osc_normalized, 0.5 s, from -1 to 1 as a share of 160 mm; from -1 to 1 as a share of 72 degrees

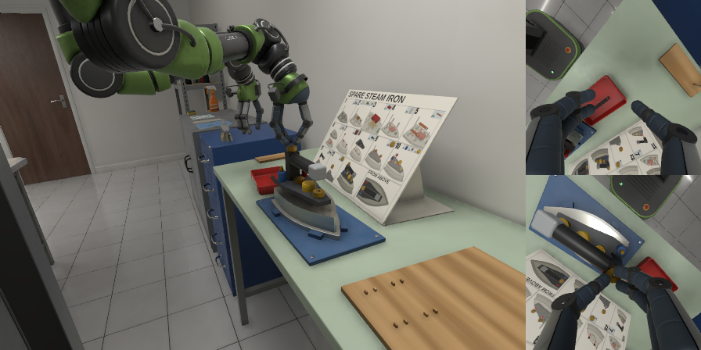R 531 57 183, -1 1 -100, -66 75 1, 5, tips 0 -13 146, 12 9 146, -12 10 147. L 517 320 175, 1 0 -100, 79 61 1, 50, tips 0 34 145, 12 -33 146, -12 -33 146. Base. Camera 235 -558 344, 31 89 -35, 93 -35 -8

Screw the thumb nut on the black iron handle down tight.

[-0.002, -0.007, -0.048, 0.000, -0.003, 0.440, 0.94, 0.000, 0.000, 0.000, 0.000, 0.000, 0.000, 0.000, 0.000, 0.000, 0.000, -0.001, 0.000, 0.000, 0.000, 0.000, 0.21, 0.000, 0.000, 0.000, 0.000, 0.000, 0.000, 0.000, 0.000, 0.000, 0.000, 0.000, 0.000]
